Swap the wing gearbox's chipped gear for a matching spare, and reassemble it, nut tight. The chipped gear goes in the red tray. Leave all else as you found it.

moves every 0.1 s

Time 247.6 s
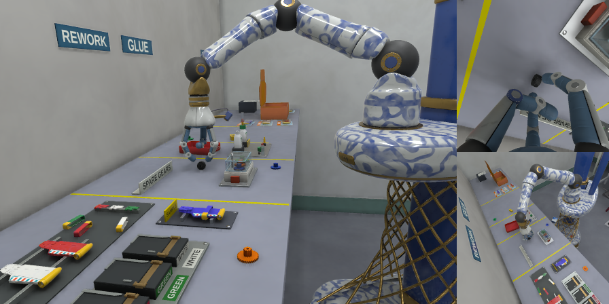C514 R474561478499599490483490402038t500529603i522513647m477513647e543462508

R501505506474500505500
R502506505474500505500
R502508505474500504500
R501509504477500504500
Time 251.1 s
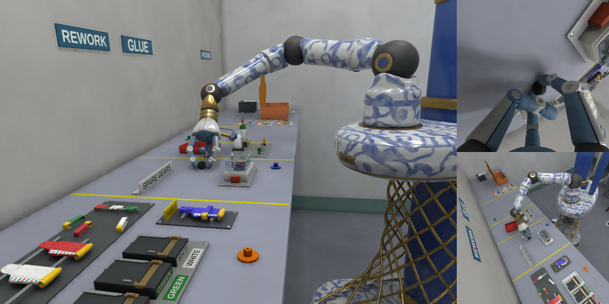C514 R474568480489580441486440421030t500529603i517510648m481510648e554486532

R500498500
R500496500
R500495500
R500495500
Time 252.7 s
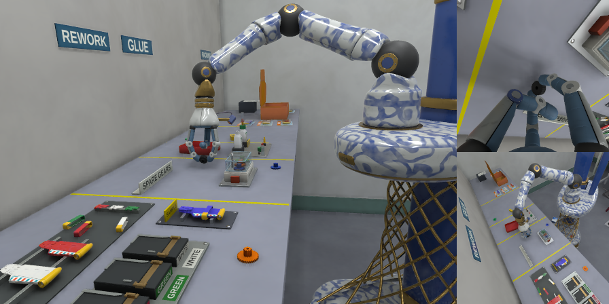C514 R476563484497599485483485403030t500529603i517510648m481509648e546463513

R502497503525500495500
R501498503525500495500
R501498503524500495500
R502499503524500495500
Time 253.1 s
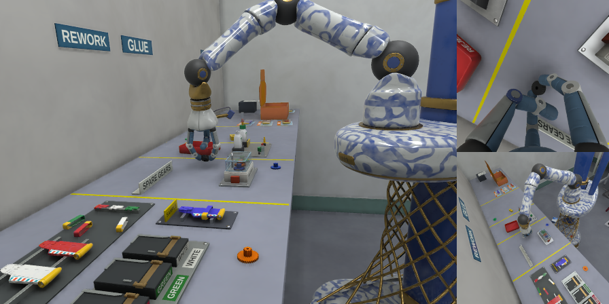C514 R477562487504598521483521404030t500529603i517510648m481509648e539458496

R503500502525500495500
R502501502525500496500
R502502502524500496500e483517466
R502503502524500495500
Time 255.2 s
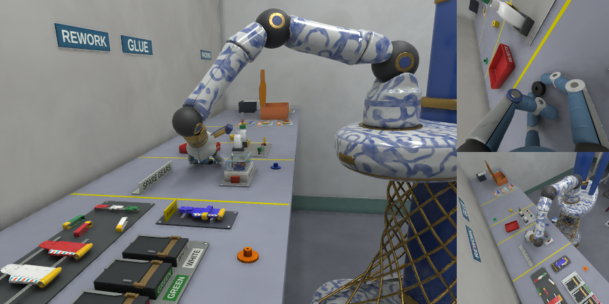C514 R479566491514558580490581443037t500529603i521512647m477512647e525476465

Ri505505501
Ri505506502
hold
Ri504506502
Ri503506502
R501500500i502506502
R501498500i501506502
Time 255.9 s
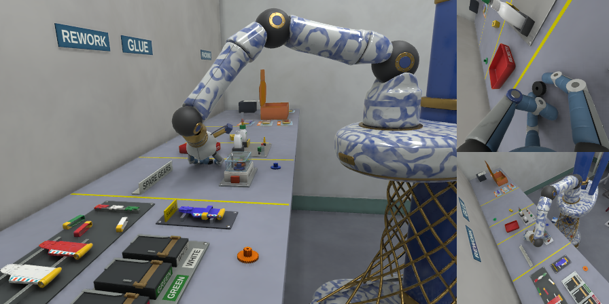C514 R479565491514558580490581443038t500529603i523513647m477512647e525475465

R500494500499500500500i500506501
R500488501497500501500
R500483501494500501500i499499499
R500482501491500501500i500496499m500501500
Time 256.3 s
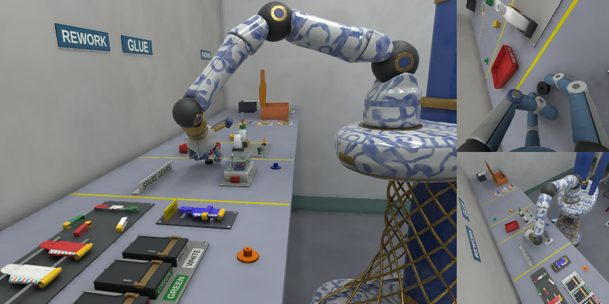C514 R479561491513562577489578439040t500529603i523518648m477512647e527470467

R500484500490500502500i500495499
R500490501i500497499m500501499
R500496500498501500500
hold
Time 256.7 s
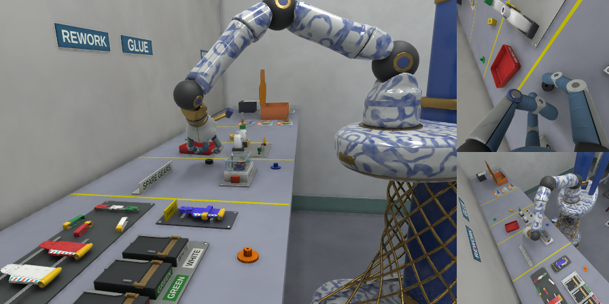C514 R479557491512569571488573432038t500529603i523514647m477513647e530464471

hold
R501494500499499500500t500489511i499499491m502500491e502496505
R502488498498499500500t500463526i504502486m497502486
R506481492494497500500t500441531i509505492m491506492
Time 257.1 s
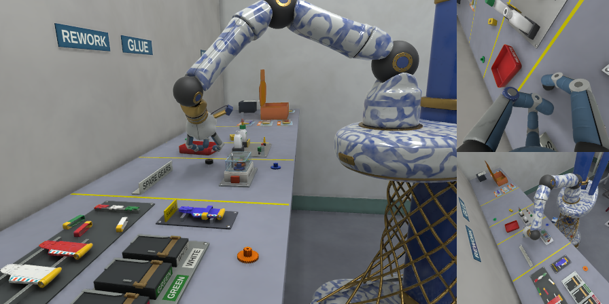C514 R479554490512570570488571431028t500517614i521512640m479512639e531462472

R509478484490494499500t500449527i515508504m485509505
R512480479486492499500t500458520i517509511m483510512
R514485477484492499500t500472511i516509509m484509509
R514488476483491498500
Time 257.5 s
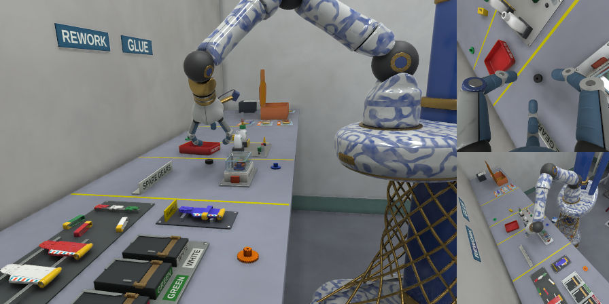C514 R484546482506582557497557418073t500458645i540523646m460523646e539449476

R514491475483491498500
R514494475482491499500
R514495476482491499500t500499501e517486519
R514496476483491498500t500498501
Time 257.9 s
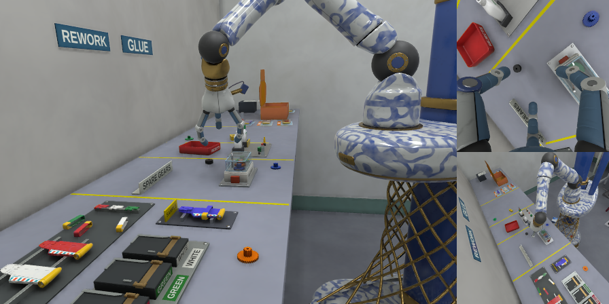C514 R490544470501594535510535407086t500450646i544526647m456526647e548441483

R513498476483491498500
R514499475482491499500t500499500
R514500477483491499500
R512503480485492499500
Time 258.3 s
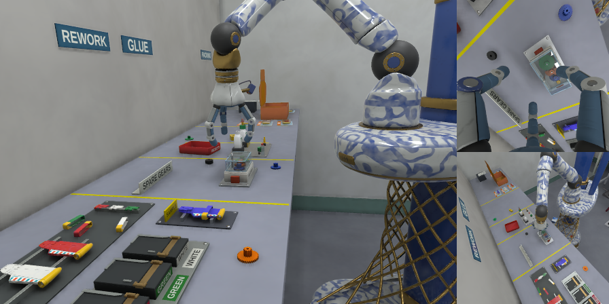C514 R496543459499599512524512404087t500448647i545526647m455526647e554438489

R508505484488494499500
R504504491493497499500
R502504497497499499500
hold
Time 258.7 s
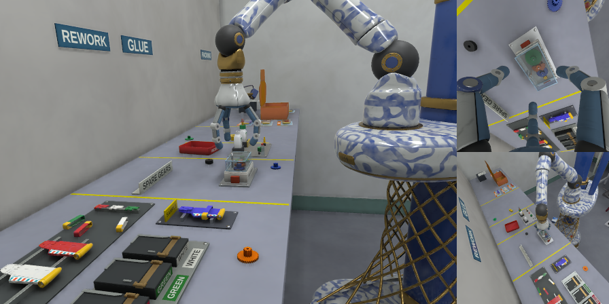C514 R498545455500600501530501404087t500448647i545526647m455526647e554439493

hold
R500500500
hold
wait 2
R500506501
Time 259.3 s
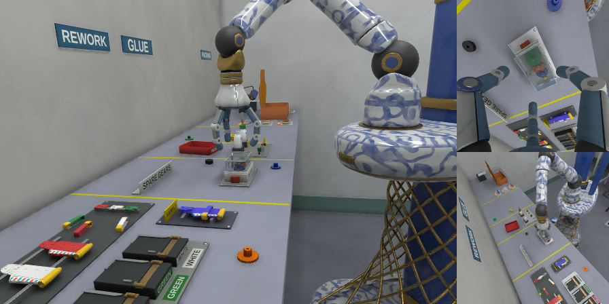C514 R498546455500600500530500404087t500448647i545526647m455526647e554439493

R500512501
R501516500
R501518500
R501517500
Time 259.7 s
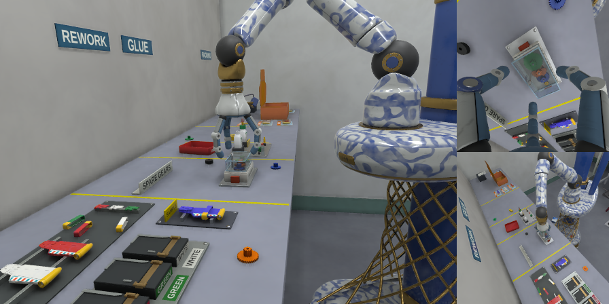C514 R498552455500600500530500404087t500448647i545526647m455526647e551442493

R500514500
R500510500
R500506500
R501503500
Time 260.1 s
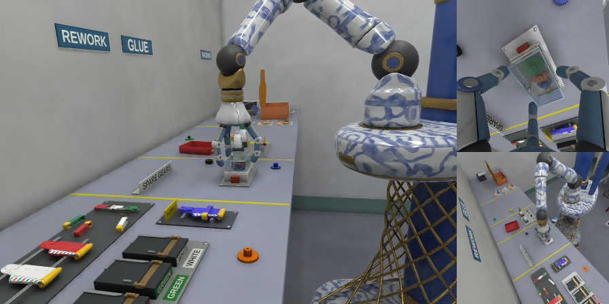C514 R498557455500600500529500404087t500448647i545526647m455526647e549444493

hold
R500500500
hold
Rt500503500i498499500m502498500
Rt500508499i493496499m507496499
Rt500512495i490494495m510494495
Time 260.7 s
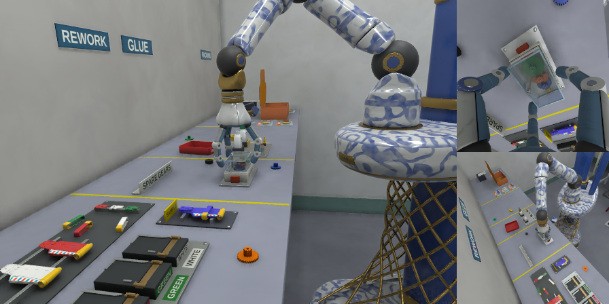C514 R498557455500600500529500404083t500451647i543525647m457524646e549444493

Rt500502500i497498500m503498500
Rt500507499i491495499m509495499
Rt500509500i487493499m511494499
Rt500511499i486492498m513493498
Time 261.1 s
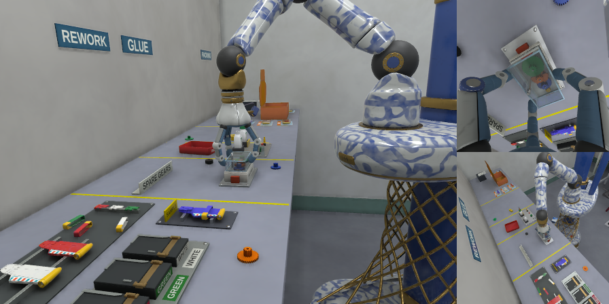C514 R498557455500600500529500404069t500458645i538522646m464519645e549444493

Rt500509498i487492497
Rm509498498
Rm508500498
hold
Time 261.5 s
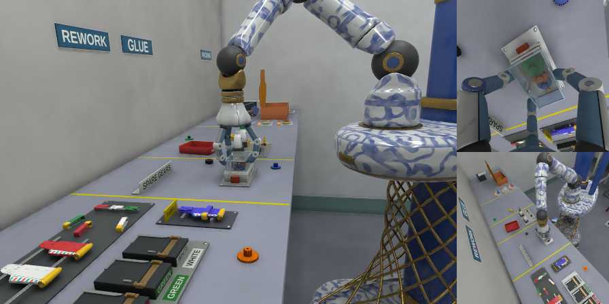C514 R498557455500600500529500404065t500460645i538522646m467517644e549444493

R500499500i487491497
R500494500
R500488500m509501499e506496504
R500480500
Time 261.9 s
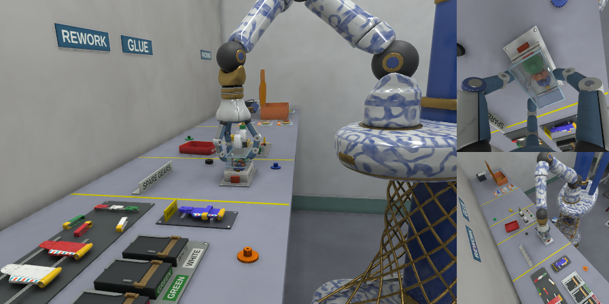C514 R498554455500600500530500404065t500461645i538522646m467517645e550443493

R497474501500501500500
R488475504500505500500i487492497m508497498
R478481506500509500500
R467492509500513500500
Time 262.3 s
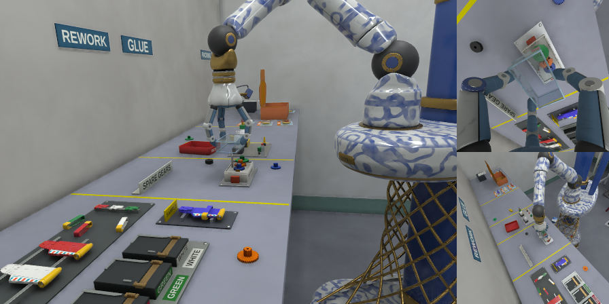C514 R492544457500600500520500402065t500461645i538523646m467517645e552441493

R461502511500516500500
R461515511500516500500
R464526511500515500500
R473533508500511501500
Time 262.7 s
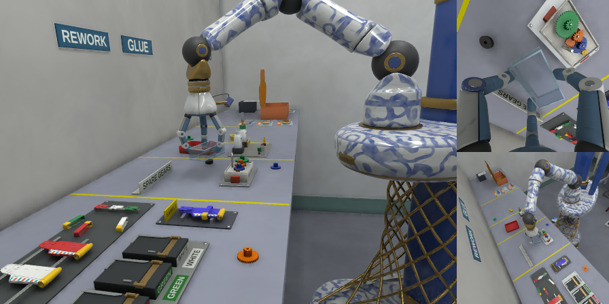C514 R477550461501600500500500400064t500461645i538522646m467516644e542451492

R483536504500507501500
R493529501
R498520501
R500511500e497506502
